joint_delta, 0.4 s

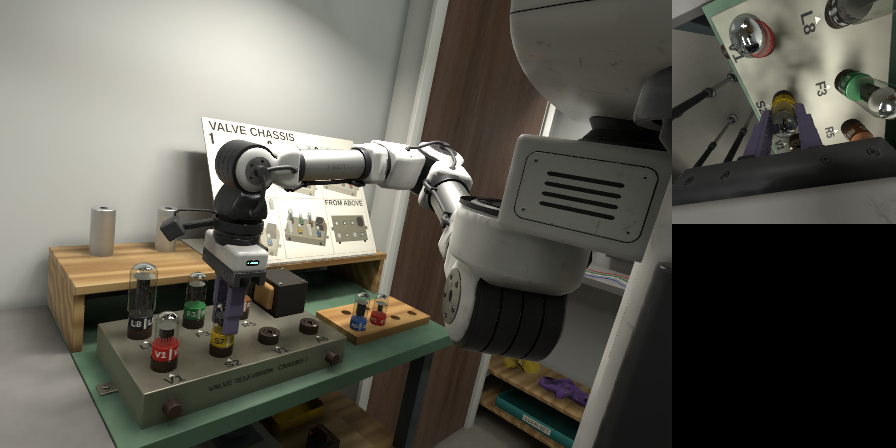R joints 55 107 -82 132 -72 84 3, 579 83 101, 1 1 -100, 96 -28 1, 29. Torso joints 616. Base. Camera 142 474 385, 56 -80 -20, -79 -59 16

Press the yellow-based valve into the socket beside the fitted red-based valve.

R500502504498504502499513 B500500500
